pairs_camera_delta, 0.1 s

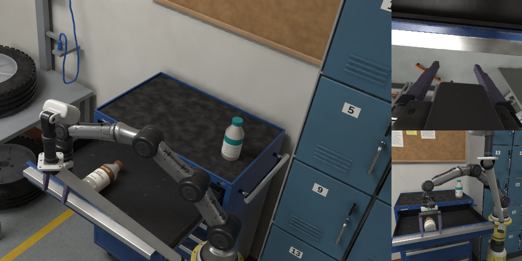R -471 210 1583, -26 88 39, 82 42 -39, 80. Camera 2119, 13 -80 -59

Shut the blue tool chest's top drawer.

position x=-9 y=+30 z=+16 rotation rx=+0.0 ry=-0.1 rz=+0.1
